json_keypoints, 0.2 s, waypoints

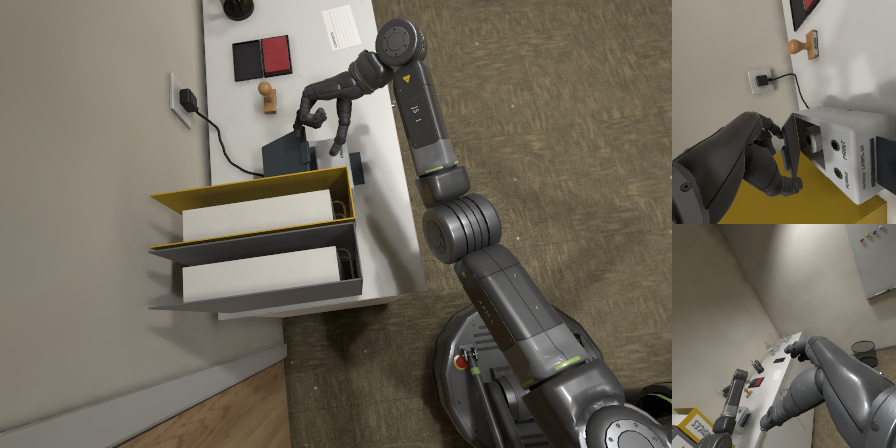R 411 -109 441, 21 93 -32, 96 -14 23, 96, tips 15 -12 123, 21 106 124, 4 106 125, -13 107 122, -28 104 102. L 591 521 159, -68 42 -61, -57 -82 7, 45, tips 15 -6 124, 15 -88 125, 6 -43 74, -10 -40 66, -21 -39 59. Camera 252 487 801, 25 3 -97, -13 -99 -6
{"right": {"points": [386.3, -220.5, 479.2, 355.6, -101.4, 427.8, 467.2, -117.4, 454.9], "thumb": [14.9, -12.0, 123.1], "index": [21.1, 105.6, 124.2], "middle": [3.9, 106.3, 125.3], "ring": [-12.5, 106.7, 121.6], "little": [-28.1, 104.4, 102.2]}, "left": {"points": [672.4, 470.8, 232.1, 573.0, 494.2, 161.4, 609.8, 547.2, 156.7], "thumb": [15.0, -5.9, 124.4], "index": [14.9, -87.7, 125.3], "middle": [6.0, -43.4, 73.7], "ring": [-9.8, -40.2, 65.9], "little": [-21.0, -39.0, 59.4]}}

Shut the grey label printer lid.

{"right": {"points": [386.1, -220.3, 479.2, 355.6, -101.2, 427.8, 467.2, -117.3, 455.0]}, "left": {"points": [674.6, 459.0, 203.8, 574.5, 477.0, 132.3, 609.7, 531.0, 126.0], "index": [15.0, -87.4, 125.3], "middle": [6.0, -43.4, 73.8], "ring": [-9.8, -40.2, 66.0], "little": [-21.6, -38.7, 59.5]}}
